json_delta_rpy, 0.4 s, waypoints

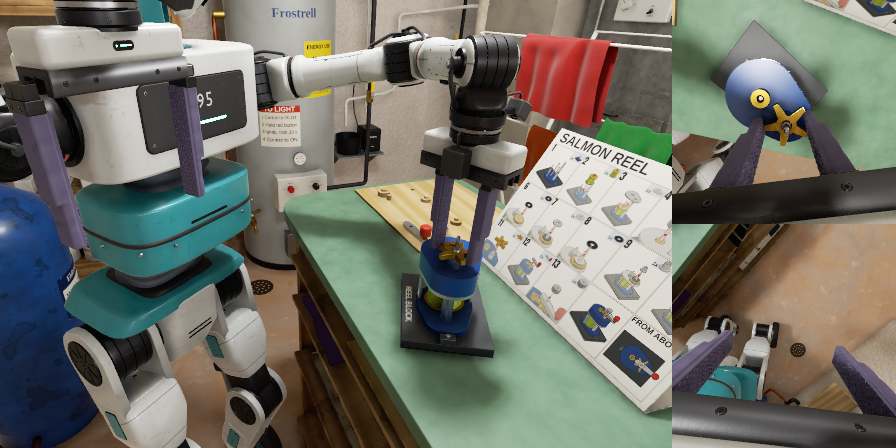R 295 -225 291, 0 0 -100, 0 -100 0, 128. L 533 107 156, -1 1 -100, 96 -28 -1, 51. Base. Camera 670 -463 476, -46 76 -45, 85 52 1

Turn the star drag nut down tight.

{"right": {"position": {"x": 1.8, "y": -0.6, "z": -0.7}, "rotation": {"roll": 0.0, "pitch": 0.1, "yaw": 0.0}}, "left": {"position": {"x": 5.5, "y": -1.3, "z": 0.0}, "rotation": {"roll": -0.1, "pitch": -0.4, "yaw": -4.5}, "grip": 0.28}}
